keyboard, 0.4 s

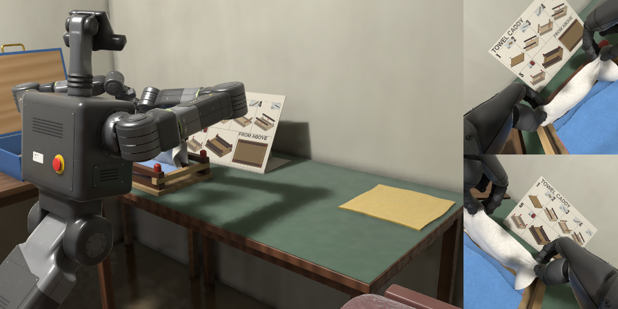R -197 451 1683, 12 98 17, 55 -21 81, 0, tips 18 43 122, 24 59 125, 6 58 125, -10 43 56, -22 41 51. L -332 446 1811, 0 100 0, -81 0 -59, 0, tips 16 -42 123, 24 -58 125, 6 -56 125, -10 -43 56, -22 -42 51. Base. Camera 1349, -1 29 96, 100 3 0

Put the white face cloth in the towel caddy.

R> a9 f7 s9 k1 j1 x1 L> a5 f9 s6 l1
